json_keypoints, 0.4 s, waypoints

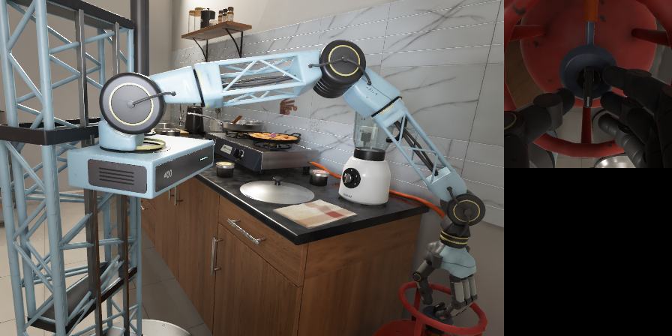R 849 184 647, -1 -1 -100, 71 -70 0, 27, tips 0 -27 176, 30 23 178, 0 24 178, -30 24 178. Base. Camera 506 -667 1157, -22 95 -23, 97 24 7
{"arm": {"points": [850.2, 185.2, 767.5, 832.4, 201.0, 647.5, 865.9, 167.8, 647.4], "thumb": [0.0, -26.7, 175.8], "index": [30.3, 23.5, 177.8], "middle": [0.0, 23.9, 177.8], "ring": [-30.3, 23.8, 177.9]}, "base": [0.0, 0.0, 0.000]}

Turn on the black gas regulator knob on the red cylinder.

{"arm": {"points": [849.5, 185.0, 763.2, 834.3, 199.1, 643.1, 863.9, 169.8, 643.2], "thumb": [0.0, -22.7, 175.3], "index": [30.3, 21.3, 177.7], "middle": [0.0, 21.7, 177.8], "ring": [-30.3, 21.4, 177.8]}}
